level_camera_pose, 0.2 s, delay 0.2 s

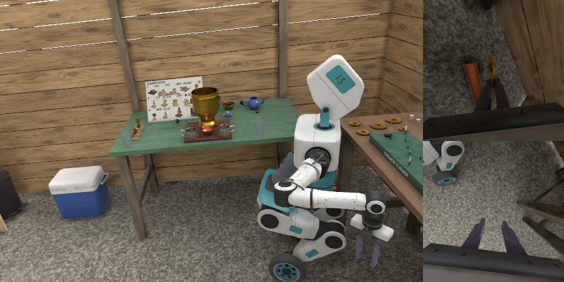R 480 971 863, 0 100 0, 67 0 -74, 46. L 738 1398 2137, 22 79 57, 30 -61 74, 11. Base. Camera 1619, -4 45 89, 100 10 0
R620743466500600500567500426046 L685850784522579557530439574011 B500500500

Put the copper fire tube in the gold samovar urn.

L689848780518585549530448580000
